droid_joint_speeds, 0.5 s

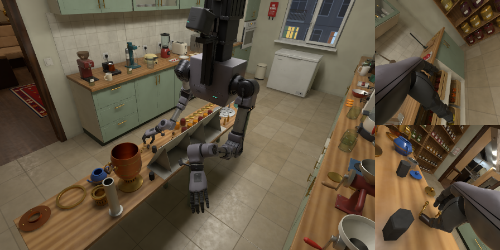R joints -41 19 84 -66 -31 116, 198 -456 59, 15 -17 -97, 70 -68 23, 29, tips 15 25 124, 22 69 125, 5 69 125, -11 40 66, -27 38 60. L joints 14 5 112 153 88 -158, 540 286 319, 4 25 -97, -83 -53 -17, 96, tips 15 12 123, 26 -105 124, 5 -106 125, -16 -106 122, -40 -102 103. Torso joints 610. Base. Camera 1031 596 1117, -66 -51 -55, -63 77 4

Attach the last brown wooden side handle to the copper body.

[0.04, -0.01, -0.09, -0.09, 0.03, 0.09, 0.70, 0.000, 0.000, 0.000, 0.000, 0.000, 0.000, 0.000, 0.000, 0.000, 0.000, 0.000, 0.000, 0.000, 0.000, 0.000, 0.00, 0.00, 0.00, 0.00, 0.00, 0.00, 0.00, 0.000, 0.000, 0.000, 0.000, 0.000, 0.000, 0.000, 0.000, 0.000, 0.000, 0.000, 0.000, 0.000, 0.000, 0.000, 0.000, 0.000, 0.000, 0.000]
